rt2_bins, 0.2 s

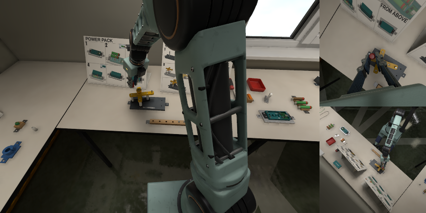R 568 237 960, 31 25 -92, 63 -78 0, 19. Base. Camera -3 130 1427, 65 -4 -76, -6 -100 0

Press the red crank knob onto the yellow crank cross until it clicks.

0 127 92 127 129 129 120 254 128 128 128
